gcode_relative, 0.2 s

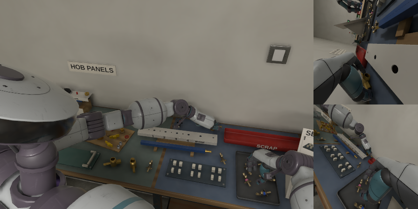R 700 -322 102, 3 12 -99, 70 70 11, 39, tips 21 28 153, 30 88 154, 6 88 155. L 962 -13 23, 66 -7 -74, -3 99 -12, 39, tips 20 -17 153, 21 -98 154, 8 -54 92. Base. Camera -62 -386 954, 66 47 -59, 56 -83 -3

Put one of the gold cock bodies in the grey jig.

T1 G91 G1 X0.0 Y0.0 Z0.0 A0.0 B0.0 C0.0 S39.8
T2 G91 G1 X0.0 Y0.0 Z0.0 A0.0 B0.0 C0.0 S38.6
T2 M100 (thumb) 1.2 -0.2 -0.2
